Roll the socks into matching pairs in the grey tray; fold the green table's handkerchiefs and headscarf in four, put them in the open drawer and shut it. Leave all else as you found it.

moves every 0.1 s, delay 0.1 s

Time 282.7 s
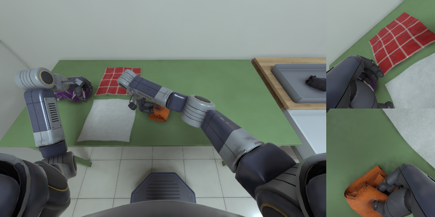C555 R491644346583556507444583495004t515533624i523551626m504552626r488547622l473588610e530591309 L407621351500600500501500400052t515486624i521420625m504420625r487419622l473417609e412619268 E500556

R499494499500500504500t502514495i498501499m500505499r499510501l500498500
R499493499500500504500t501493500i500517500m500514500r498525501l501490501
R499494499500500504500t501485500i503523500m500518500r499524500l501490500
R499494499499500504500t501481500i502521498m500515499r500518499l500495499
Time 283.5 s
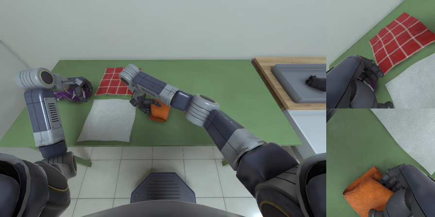C555 R490641346576565506436576495046t515516624i522577625m504576625r487575622l472579610e534591310 L407621351500600500501500400052t515486624i521420625m504420625r487419622l473417609e412619268 E500556

R500496499500500504500t500501500i500499500
R500497499500500504500
R500497499500500505500
R500495499499500506500
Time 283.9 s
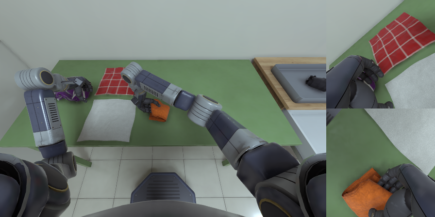C555 R489640345572569506431572494044t515517624i521576625m504576625r487576621l473579609e536592311 L407621351500600500501500400052t515486624i521420625m504420625r487419622l473417609e412619268 E500556

R501493499499500508500
R502491499499500510500e516503502
R502489499499500512500
R502489499499500513500
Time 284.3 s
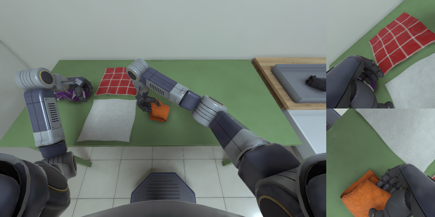C555 R488637345563578505423563493044t515517624i521576625m504576625r487576621l473579609e542594311 L407621351500600500501500400052t515486624i521420625m504420625r487419622l473417609e412619268 E500556

R502490499499500514500
R503490499499500514500
R504490499499500515500
R506490499499500515500
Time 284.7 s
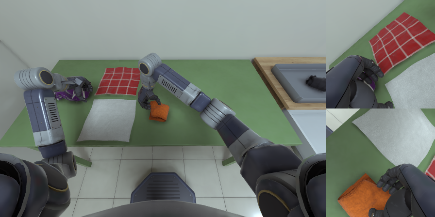C555 R488633345545589504411545492044t515517624i521576625m504576625r487576621l473579609e550598310 L407620351500600500501500400052t515486624i521420625m504420625r487419622l473417609e412619268 E500556

R508491500499501515500
R511492500499500515500
R512492499499500514500
R512493499499500513500
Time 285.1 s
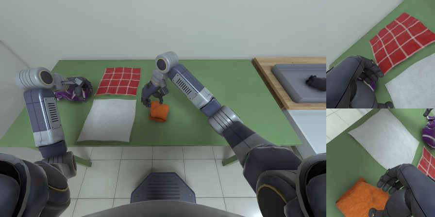C555 R490629346523597502403523492044t515517624i521576625m504576625r487576621l473579609e558604305 L407620351500600500501500400052t515486624i521420625m504420625r487419622l473417609e412619268 E500556

R512495499499500512500
R511496500499500510500
R510496500499500509500
hold
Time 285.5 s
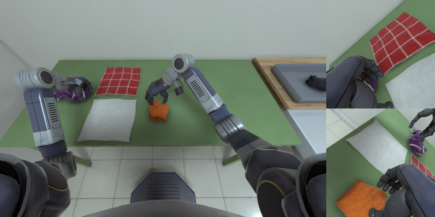C555 R495627346505600501400505492044t515517624i521576625m504576625r487576621l473579609e563609300 L407620351500600500501500400052t515486624i521420625m504420625r487419622l473417609e412619268 E500556

R502499499
R501500499500500500500
hold
hold
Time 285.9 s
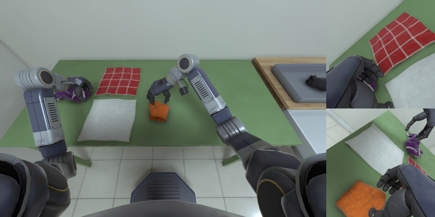C555 R496626346500600500400500492044t515517624i521576625m504576625r487576621l473579609e565610299 L407620351500600500501500400052t515486624i521420625m504420625r487419622l473417609e412619268 E500556

hold
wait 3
R499502498t500498500i500502500m500502500r500502500l500502500
R499504498500501500500t500490500i500510500m500510500r500511500l500510500
R498506498500502501500t500482500i500518500m500518500r500517501l500516498
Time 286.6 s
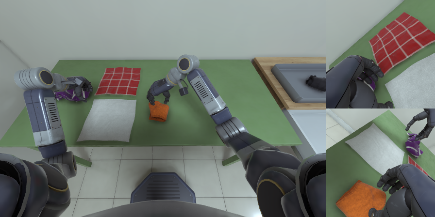C555 R495627346500600500400500492046t515516624i521577625m504577625r487577621l472580609e564611299 L407620351500600500501500400052t515486624i521420625m504420625r487419622l473417609e412619268 E500556

R498507498t500479501i500524500m500524500r500520500l500519494
R499508499500501501500t500482499m500521499r500518500l500514494
R499509499500502500500t500487498m500513499
R499510498500502500500i500504499r500507500l499506497
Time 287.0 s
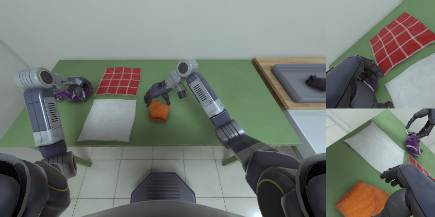C555 R494631345499600500400499495096t515492624i521603625m504604625r487601622l473600605e564612297 L407620351500600500501500400052t515486624i521420625m504420625r487419622l473417609e412619268 E500556

R499509498500502501500m500501500r500504500
R500510499
R501511499
R501510499
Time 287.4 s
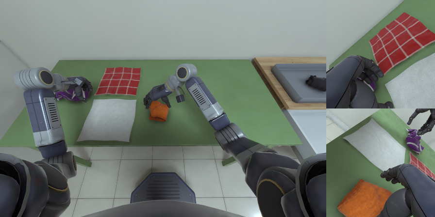C555 R494636345498600499400498497096t515488623i521605625m504606625r487607622l472604602e564615295 L407620351500600500501500400052t515486624i521420625m504420625r487419622l473417609e412619268 E500556

R501510499
R501511499
R501511499e503501497
R500510499
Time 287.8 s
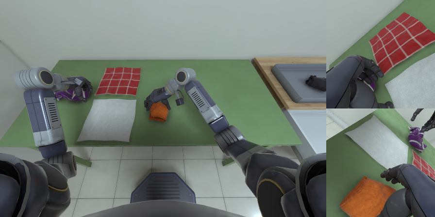C555 R494641345498600499400498497096t515487623i521605625m504606625r487607622l472604602e564616293 L407620351500600500501500400052t515486624i521420625m504420625r487419622l473417609e412619268 E500556

R500510499
R501510499
R501509499
R501508499
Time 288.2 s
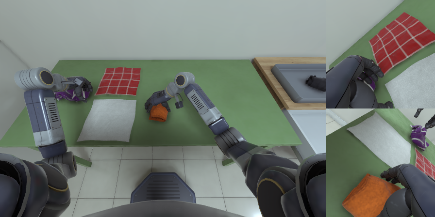C555 R494646345498600499400498497096t515487623i521605625m504606625r487607622l472604602e565617291 L407621351500600500501500400052t515486624i521420625m504420625r487419622l473417609e412619268 E500556

R501508499
R501507499
R501506499
hold
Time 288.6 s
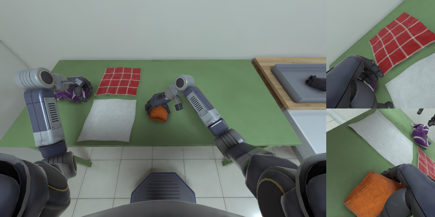C555 R494649345498600500400498497096t515487623i521605625m504606625r487607622l472604602e564618290 L407621351500600500501500400052t515486624i521420625m504420625r487419622l473417609e412619268 E500556

hold
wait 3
Rt500506502i500494501m500493501r500494500l500496502
Rt500512502i500488501m500487501r500488500l501491505
Rt500511501m500488500r500489500
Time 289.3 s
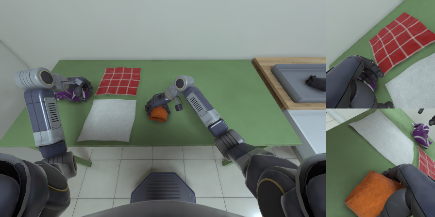C555 R494650345498600500400498497096t515488623i521603625m504605625r487606622l472603603e564618290 L407621351500600500501500400052t515486624i521420625m504420625r487419622l473417609e412619268 E500556

Rt500512500i500493499m500489500r500489500l500494503
R500500499t500510500i500493499m500489500r500489500l500492503
Rt500511500i500490500m500488500r500489500l500491502
Rt500512500i500489500m500488500r500489500l500490502
